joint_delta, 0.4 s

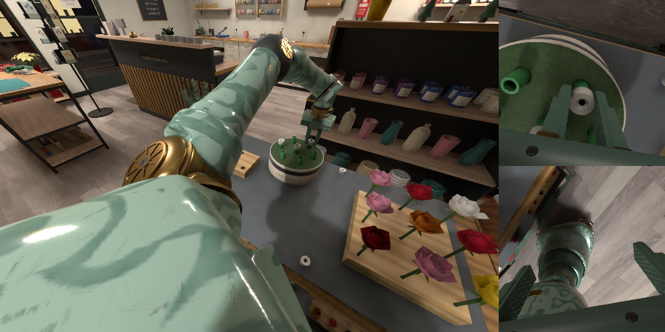R joints 118 53 -79 125 -112 131 -151, 352 -212 302, 0 0 -100, 0 -100 0, 110. L joints -53 137 15 58 -60 74 5, 541 531 120, 1 2 -100, 62 -78 -1, 24. Torso joints 319. Base. Head 70 43. Camera 100 76 511, 26 69 -67, 94 -34 0

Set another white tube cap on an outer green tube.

R502500501500501501500500 L508500495505499507497476 E500500
